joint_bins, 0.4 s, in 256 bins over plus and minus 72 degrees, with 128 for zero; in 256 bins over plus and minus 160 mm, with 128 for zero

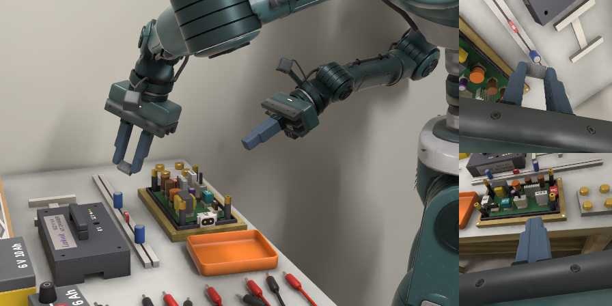R joints 17 36 -68 117 -2 -33 35, 364 26 99, 55 69 -47, 78 -62 1, 0. L joints 66 47 -89 99 -125 68 -33, 506 220 99, 30 2 -95, 95 -4 30, 25. Torso joints 509. Base. Camera -40 1138 451, 35 -89 -30, -93 -38 3

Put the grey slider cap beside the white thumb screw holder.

128 128 128 128 128 128 128 0 135 99 120 109 121 147 120 43 128 128 128 128
